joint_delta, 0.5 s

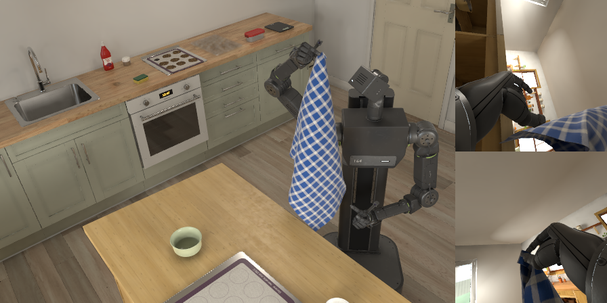R joints 27 135 30 98 90 -23 104, 349 -244 1625, 78 62 1, 43 -55 72, 0, tips 13 33 103, 14 46 104, 5 38 53, -8 36 47, -18 35 43. L joints 5 11 -64 97 49 54 72, 364 -87 937, 19 -62 76, -96 -29 0, 33, tips 13 -8 105, 13 -71 105, 5 -36 62, -8 -34 55, -18 -32 50. Torso joints 672. Camera 1780 -265 2217, -81 -19 -56, -16 98 -10

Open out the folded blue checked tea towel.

R402555607500341367821500t501509497i501492497m500500500r500500500l500500500 L494490489485489515499499t500500500i500500500m500500500r500500500l501500500
